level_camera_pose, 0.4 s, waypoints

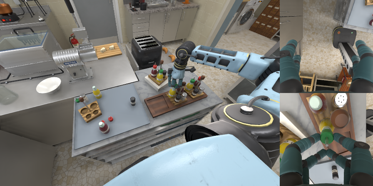R 202 466 428, 0 100 0, 5 0 -100, 21, tips 18 -17 130, 19 20 131, -19 6 127, -19 -6 127. L -464 256 10, 0 100 0, 87 0 50, 112, tips 19 66 131, 19 -66 131, -19 -66 131, -19 66 131. Base. Head -30 52. Camera 612, 0 79 61, 100 0 0
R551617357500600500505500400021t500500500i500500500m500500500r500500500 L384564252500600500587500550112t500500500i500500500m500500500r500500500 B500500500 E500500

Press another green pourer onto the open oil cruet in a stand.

R551619357500600500505500400006t500512496i500481492m500494497r500506497
